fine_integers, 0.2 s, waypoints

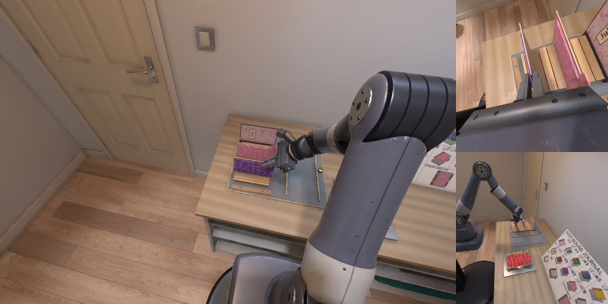R 479 127 123, 1 64 -76, 100 2 3, 5. Base. Camera 16 171 731, 62 14 -77, 22 -97 0
47925,12717,12333,-17927,-18530,-6892,518,0,0,0

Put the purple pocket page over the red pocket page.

48173,12740,13620,-17906,-18374,-6725,0,24,-38,8
